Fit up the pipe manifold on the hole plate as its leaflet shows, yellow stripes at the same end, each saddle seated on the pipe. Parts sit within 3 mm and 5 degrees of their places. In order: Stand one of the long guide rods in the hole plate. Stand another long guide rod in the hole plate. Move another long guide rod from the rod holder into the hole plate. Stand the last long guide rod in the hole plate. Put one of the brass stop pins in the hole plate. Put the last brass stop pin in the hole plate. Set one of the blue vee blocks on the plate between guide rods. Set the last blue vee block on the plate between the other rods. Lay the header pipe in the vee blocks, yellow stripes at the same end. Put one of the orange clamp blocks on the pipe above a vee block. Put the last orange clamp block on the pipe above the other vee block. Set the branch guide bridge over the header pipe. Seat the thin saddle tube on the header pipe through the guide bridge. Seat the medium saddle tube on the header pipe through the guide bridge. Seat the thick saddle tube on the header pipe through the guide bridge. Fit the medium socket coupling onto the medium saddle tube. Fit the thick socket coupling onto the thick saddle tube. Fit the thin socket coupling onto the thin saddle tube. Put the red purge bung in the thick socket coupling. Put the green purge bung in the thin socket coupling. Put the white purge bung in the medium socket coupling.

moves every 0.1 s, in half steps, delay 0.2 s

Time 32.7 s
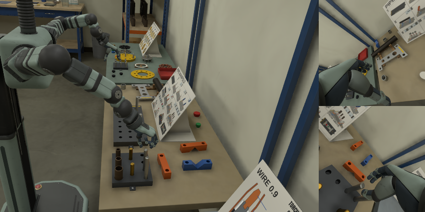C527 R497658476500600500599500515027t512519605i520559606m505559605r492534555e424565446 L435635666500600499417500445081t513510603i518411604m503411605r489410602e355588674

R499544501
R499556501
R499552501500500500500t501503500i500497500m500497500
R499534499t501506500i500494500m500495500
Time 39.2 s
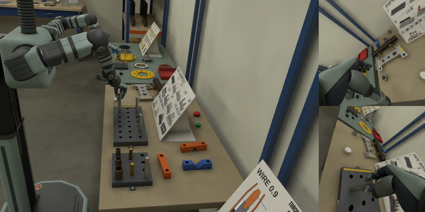C527 R455666594498600501560501580009t513528605i520549606m505549605r492536547e441569522 L435635667500600499417500445081t513510603i518411604m503411605r489410602e355588674

R500510497
R499508499
R497508497
R497510497
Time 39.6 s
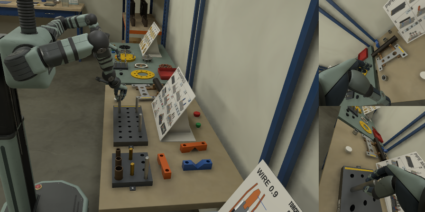C527 R456669594498600501560501580009t513528604i520549605m506549605r492536547e441571523 L435635667500600499417500445081t513510603i518411604m503411605r489410602e355588674

R497510497
R497506497
hold
hold
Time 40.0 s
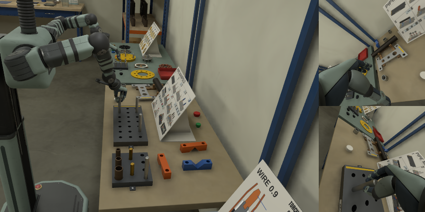C527 R455671594498600501560501580009t513528604i520549605m506549605r492536547e441572523 L435635667500600499417500445081t513510603i518411604m503411605r489410602e355588674

Rt501508498i499495499m500497499
Rt500502500i500499500m500499500
Rt500499500i500501500m500501500
R500500497
Rt500500499i500501500m500501500
Rt500499500i500501500m500501500
R497498497t500496500i500504500m500504500
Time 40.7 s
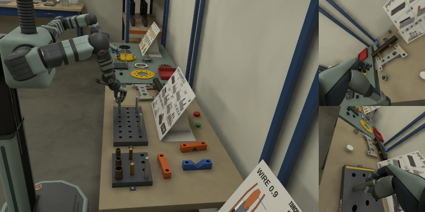C527 R455671594498600501560501580013t513526604i520551606m506551605r492536547e441572523 L435635667500600499417500445081t513510603i518411604m503411605r489410602e355588674

Rt500494500i500507499m500507499r500499503
Rt500496500m500505500r500498505
Rt500499500i500503500r500498505
R499494499r500499505
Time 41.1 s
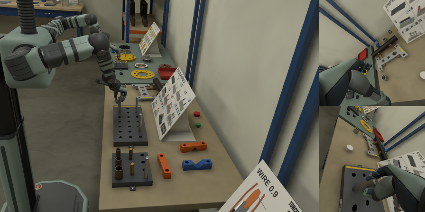C527 R455671594498600501560501580023t513521604i520557605m506557605r492534550e441572523 L435635667500600499417500445081t513510603i518411604m503411605r489410602e355588674

R499478499r500500504
R499460499
R497442497
R501436487500502500500t500498500i500502500m500502500e495460476
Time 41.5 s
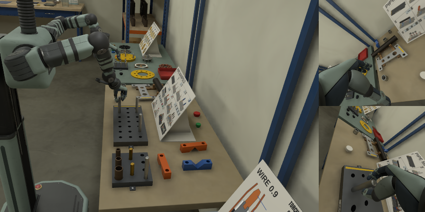C527 R455667594498600501560501580023t513521604i520557606m506557605r492534555e441569522 L435635667500600499417500445081t513510603i518411604m503411605r489410602e355588674

R512446454500510500500
R524462421500518500500
R531480398500522500500
R534492390500524500500
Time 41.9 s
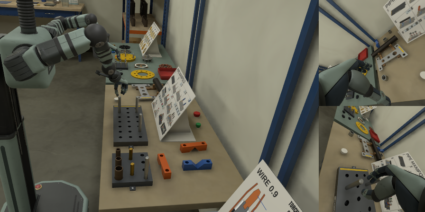C527 R458656586498600501565500576027t513520604i520559606m506559605r492534555e440561514 L435635667500600499417500445081t513510603i518411604m503411605r489410602e355588674

R534498387500526500500
R535500388499526499500
R535502388499524499500e501498422
R534504387500524500500e498502417
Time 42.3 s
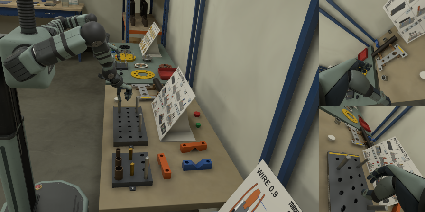C527 R467656560499600501579500562027t513519604i520559606m506559605r492534555e441557498 L435635667500600499417500445081t513510603i518411604m503411605r489410602e355588674

R534504387500526500500e492502420
R534502387497526500500e488502424
R534502390497526500500
R534502390499524499500
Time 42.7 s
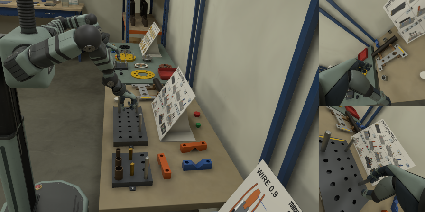C527 R473656540499600501588500548027t513519604i520559606m506559605r492534555e440557480 L435635666500600499417500445081t513510603i518411604m503411605r489410602e355588674

R534502387500524500500
R534502387500526500500
R535502385499526499500
R534502387499526499500
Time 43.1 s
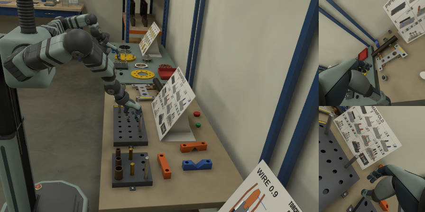C527 R481657517499600501595501532027t513519604i520559606m506559605r492534555e435558465 L435635667500600499417500445081t513510603i518411604m503411605r489410602e355588674

R534500390499526499500e471516443
R534502390500524500500
R534502390500524500500
R532502388499526499500
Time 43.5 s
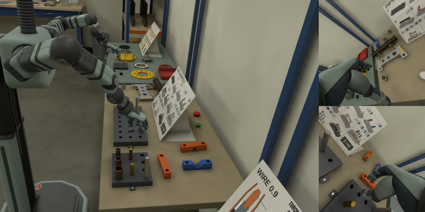C527 R489657495500600501599500514027t513519604i520559606m506559605r492534555e429561453 L435635666500600499417500445081t513510603i518411604m503411605r489410602e355588674

R532502388497526500500
R532500394499524499500
R527500411499520499500
R520500431499516499500
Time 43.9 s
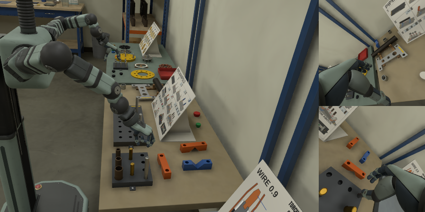C527 R496658472500600500600500496027t513519604i520559606m506559605r492534555e424564446 L435635666500600499417500445081t513510603i518411604m503411605r489410602e355588674

R510500463
hold
R497498500500500500500
hold
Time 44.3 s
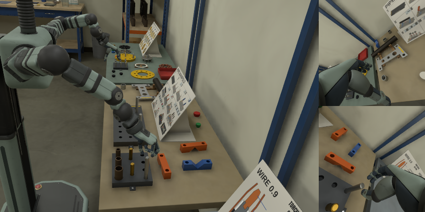C527 R499658463500600500599500489027t513519604i520559606m506559605r492534555e424565445 L435635666500600499417500445081t513510603i518411604m503411605r489410602e355588674

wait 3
R499498501
R497498503
hold
hold
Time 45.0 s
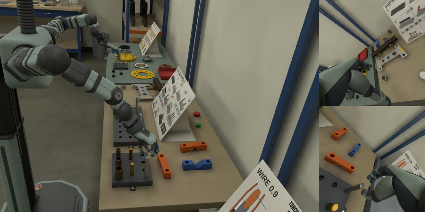C527 R499658463500600500599500489027t513519604i520559606m506559605r492534555e424565445 L435635666500600499417500445081t513510603i518411604m503411605r489410602e355588674

hold
R499522499
R500546497
R500558497e523540505
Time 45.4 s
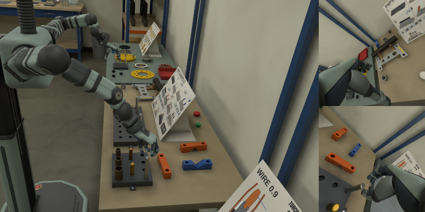C527 R499661464500600500599500489027t513519604i520559606m506559605r492534555e424566445 L435635666500600499417500445081t513510603i518411604m503411605r489410602e355588674

R499554499t500502500i500497500m500498500
R496538499t500505500i500494500m500495500
R497516500m500495500
Rt500504500i500494500m500494500
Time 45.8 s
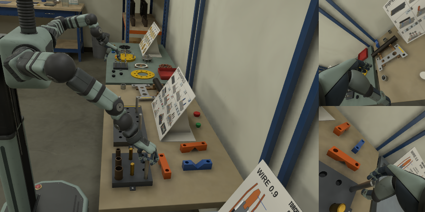C527 R499671463500600500599500489023t513521604i520556606m506557605r492534555e428572446 L435635666500600499417500445081t513510603i518411604m503411605r489410602e355588674

Rt500504500i500494500m500494500
Ri500494500m500494500
Rt500504500i499493500m500494500
R499500499t500499500i499499499m500494499
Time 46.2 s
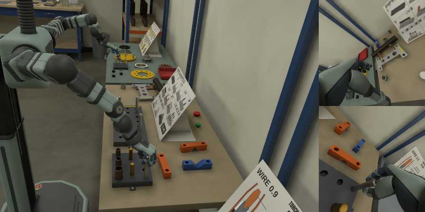C527 R499671464500600500599500489012t513526605i521550606m506550606r492534555e428572446 L435635666500600499417500445081t513510603i518411604m503411605r489410602e355588674

Rt500503499i499497499m500498499
Rt501509497i499496498m499498498r500500499
Rt501513496i499494498m499498498r500500497
R497498500t501510497i499495498
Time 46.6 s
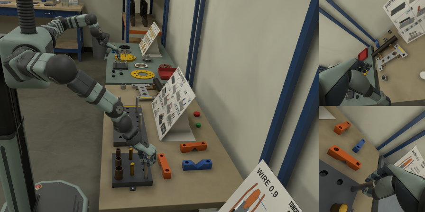C527 R499671463500600500599500489010t513526604i520548606m505547605r492534554e428573446 L435635666500600499417500445081t513510603i518411604m503411605r489410602e355588674

R497490500t501509498i499494498r500500498
R499478499r500500498
R499454499m500497499r500500498
R496436504501500501500t501510498r500500498
